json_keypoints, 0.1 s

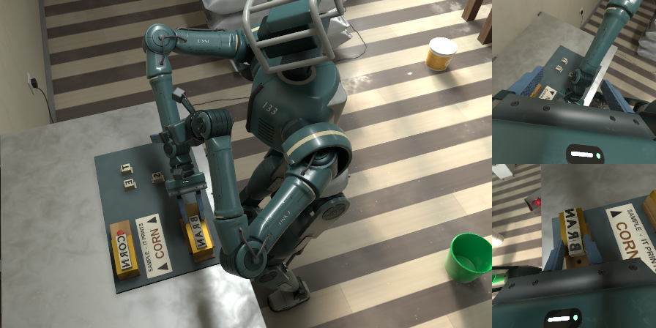R 369 147 75, 0 78 -63, 100 1 1, 37. L 372 50 349, 36 -65 -66, -92 -37 -13, 110. Base. Camera 440 861 1231, -19 -58 -79, -95 30 0
{"right": {"points": [369.6, 53.9, 149.9, 340.8, 147.2, 74.6, 397.5, 147.7, 74.9]}, "left": {"points": [328.3, 129.0, 429.1, 311.8, 26.5, 340.6, 431.3, 74.5, 358.1]}, "base": [0.0, 0.0, 0.000]}

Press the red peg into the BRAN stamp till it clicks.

{"right": {"points": [367.4, 40.6, 160.9, 339.8, 133.9, 85.2, 396.5, 133.7, 85.5]}, "left": {"points": [328.2, 129.0, 429.2, 311.8, 26.5, 340.6, 431.3, 74.6, 358.2]}, "base": [-0.1, 0.1, 0.000]}
